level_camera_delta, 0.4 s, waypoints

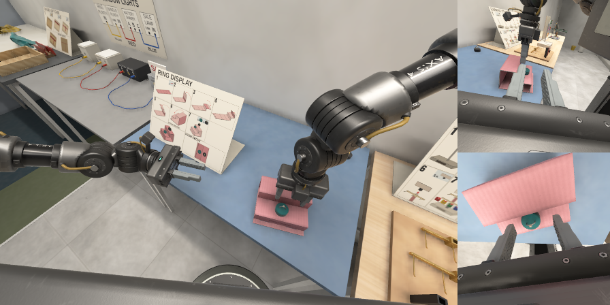R 180 467 222, 0 100 0, 95 0 -31, 60. L -81 392 262, 97 1 -25, -25 5 -97, 26. Base. Camera 1400, 0 76 65, 100 0 0

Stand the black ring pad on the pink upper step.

R605493581500552500500 L501500500500500500500 B500500500
